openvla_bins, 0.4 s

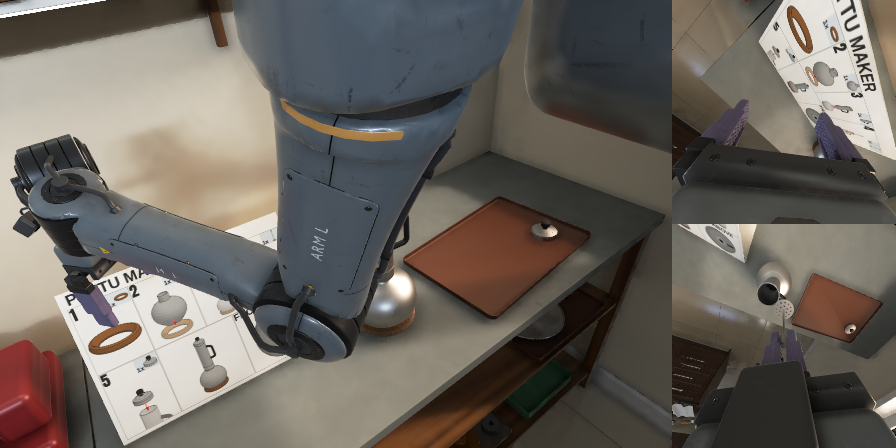R 95 -201 670, 12 81 57, 38 -57 73, 11. L -309 101 605, 10 79 60, 25 -60 76, 94. Base. Camera 712, -12 -81 -57

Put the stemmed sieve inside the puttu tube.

99 138 120 127 118 122 1 128 128 128 128 128 128 255 128 128 128
